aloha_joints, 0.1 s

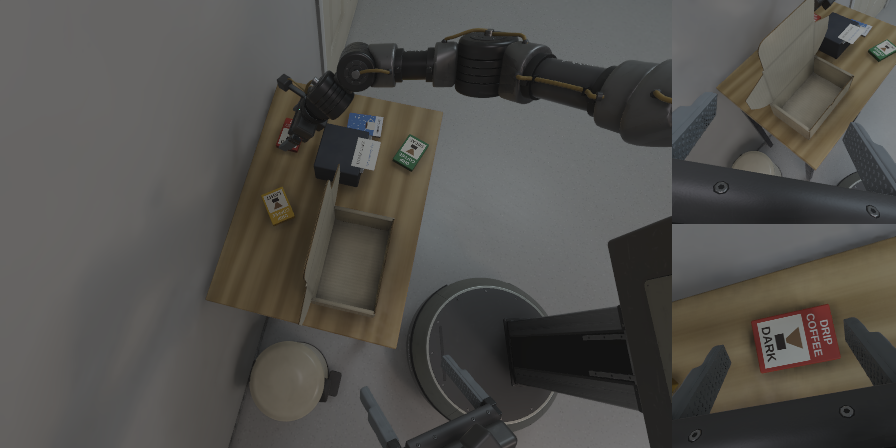R joints 38 45 -32 59 -44 -36 -103, 649 -549 61, 50 -15 -85, -30 -95 0, 99. L joints 90 30 -74 140 -65 -27 -67, 445 14 403, 41 -68 -61, -91 -29 -29, 110. Torso joints 888. Base. Camera 525 -33 953, 2 -29 -96, -100 1 -2
[1.575, 0.531, -1.289, 2.438, -1.132, -0.472, -1.175, 1.00, 0.662, 0.777, -0.556, 1.029, -0.766, -0.633, -1.797, 0.90, 0.888, 0.000, 0.000, 0.000]

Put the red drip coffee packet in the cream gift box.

[1.576, 0.531, -1.288, 2.439, -1.132, -0.472, -1.174, 1.00, 0.666, 0.768, -0.566, 1.004, -0.740, -0.626, -1.812, 0.90, 0.888, 0.000, 0.000, 0.000]
